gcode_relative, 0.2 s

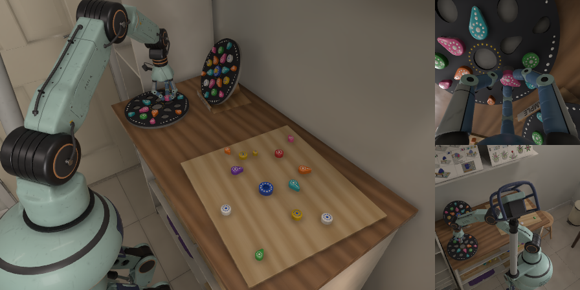R 429 434 48, 0 0 -100, 100 -2 0, 22, tips 0 -18 146, 17 10 145, -17 10 146. Base. Camera 66 -633 721, 37 66 -66, 85 -52 -5

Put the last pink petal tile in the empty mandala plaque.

G91 G1 X-0.9 Y0.3 Z-6.1 A0.5 B-0.5 C0.0 S6.6
